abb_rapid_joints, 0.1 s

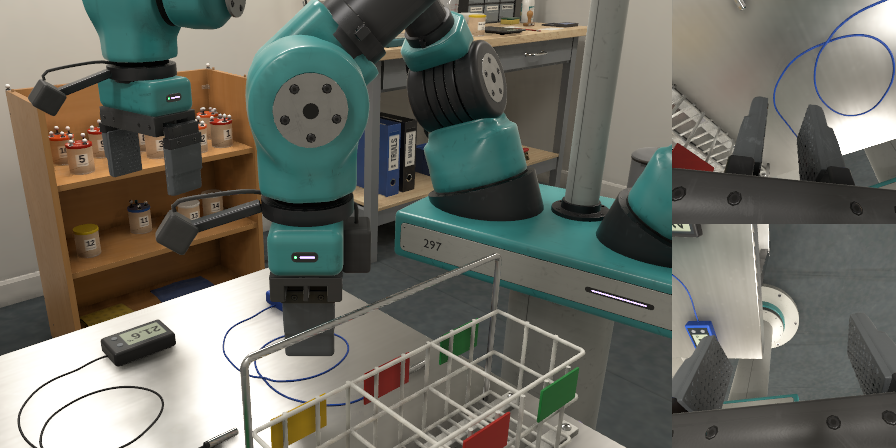R joints -6 27 109 -27 49 25, 580 -272 989, 0 0 -100, 0 -100 0, 94. L joints -26 49 94 -24 49 -9, 640 6 922, -1 0 -100, -79 -62 1, 27. Camera 993 318 1200, -72 -58 -37, -63 78 0
T_ROB_R: MoveAbsJ [-6.3,27.0,109.5,-26.8,49.1,25.1], vmax, fine, tool0;
T_ROB_R: g_MoveTo 94.0;
T_ROB_L: MoveAbsJ [-25.5,48.7,94.0,-23.7,49.2,-8.8], vmax, fine, tool0;
T_ROB_L: g_MoveTo 27.2;

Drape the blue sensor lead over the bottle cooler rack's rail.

T_ROB_L: MoveAbsJ [-24.7,50.5,94.4,-24.8,46.9,-8.1], vmax, fine, tool0;
T_ROB_L: g_MoveTo 24.4;
